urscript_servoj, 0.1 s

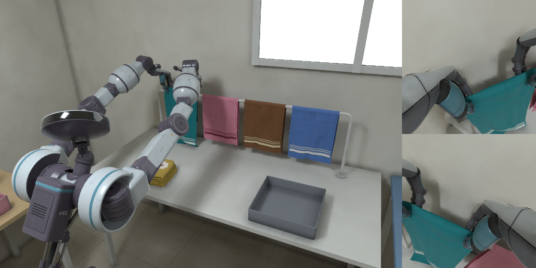R joints 133 -1 -35 28 37 -77 22, 1083 -9 1180, 7 21 -97, 100 -1 7, 15, tips 20 37 155, 30 73 156, 5 73 156. L joints 140 18 -73 33 79 -70 19, 1083 178 1184, 7 -22 -97, -100 0 -8, 13, tips 21 -39 153, 30 -72 154, 6 -74 158. Torso joints 293. Base. Camera -559 -940 1816, 79 43 -44, 46 -89 -4
servoj([2.3238, -0.0198, -0.6046, 0.4804, 0.6504, -1.3428, 0.3909]) # right
rq_move(222) # right
set_thumb([0.020, 0.037, 0.155]) # right
set_index([0.030, 0.073, 0.156]) # right
set_middle([0.005, 0.073, 0.156]) # right
servoj([2.4372, 0.3076, -1.2725, 0.5844, 1.3725, -1.2203, 0.3397]) # left
rq_move(227) # left
set_thumb([0.021, -0.039, 0.153]) # left
set_index([0.030, -0.072, 0.154]) # left
set_middle([0.006, -0.074, 0.158]) # left
set_torso([0.293])
set_base([0.000, 0.000, 0.0000])

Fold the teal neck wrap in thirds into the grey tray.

servoj([2.3294, -0.0220, -0.6041, 0.4721, 0.6512, -1.3450, 0.3873]) # right
rq_move(255) # right
set_thumb([0.022, 0.055, 0.150]) # right
set_index([0.029, 0.063, 0.152]) # right
set_middle([0.006, 0.066, 0.152]) # right
servoj([2.4390, 0.3025, -1.2737, 0.5749, 1.3709, -1.2247, 0.3383]) # left
rq_move(255) # left
set_thumb([0.022, -0.053, 0.150]) # left
set_index([0.030, -0.066, 0.152]) # left
set_middle([0.006, -0.062, 0.153]) # left
